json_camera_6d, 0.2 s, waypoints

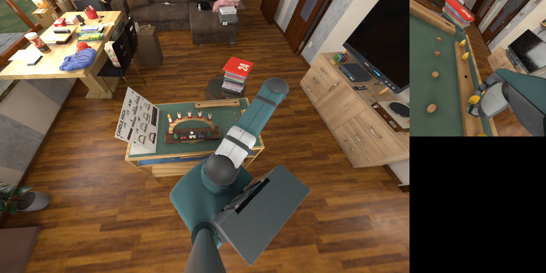R 365 -43 1073, 0 50 87, 60 -69 40, 14, tips 15 26 124, 15 67 125, 6 44 75. Base. Camera 1709, 0 -50 -87
{"arm": {"position": [0.365, -0.043, 1.073], "rotation": [-0.799, -0.522, 0.298, 0.602, -0.693, 0.398], "gripper": 0.014, "thumb": [0.015, 0.026, 0.124], "index": [0.015, 0.067, 0.125], "middle": [0.006, 0.044, 0.075]}, "base": [0.000, 0.000, 0.000]}

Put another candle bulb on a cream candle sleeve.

{"arm": {"position": [0.365, -0.043, 1.073], "rotation": [-0.800, -0.522, 0.296, 0.601, -0.694, 0.398], "gripper": 0.008, "thumb": [0.015, 0.032, 0.124], "index": [0.015, 0.062, 0.125], "middle": [0.006, 0.044, 0.074]}, "base": [0.000, 0.000, 0.000]}
